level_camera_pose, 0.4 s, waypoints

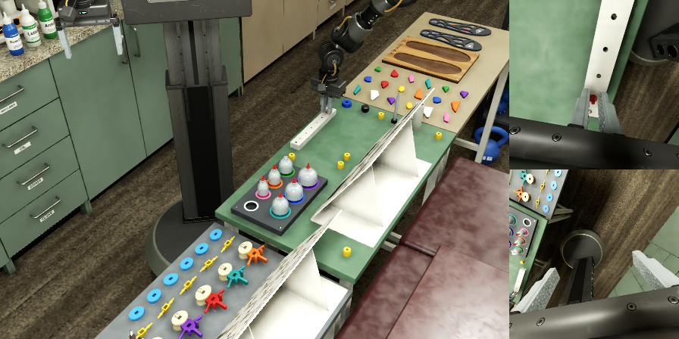R -399 633 1220, 0 100 0, -99 0 -12, 110. L 222 1088 1629, 0 100 0, -82 0 58, 14. Base. Camera 1125, -2 64 77, 100 2 0
R400658555500600500401500488110 L556772657500600500418500558014 B500500500

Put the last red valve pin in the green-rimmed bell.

L556773657500600500418500558000
